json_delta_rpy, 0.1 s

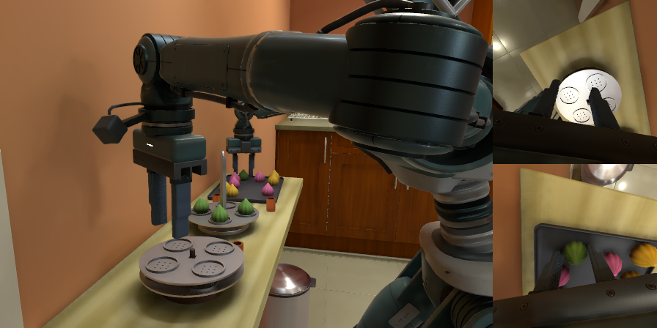R 507 -402 887, 0 0 -100, -90 -45 0, 40. L 408 358 1004, 2 0 -100, 82 -57 2, 46. Base. Camera 188 800 1188, 24 -95 -21, -97 -25 1

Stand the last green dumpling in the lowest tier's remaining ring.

{"right": {"grip": 0.33}}
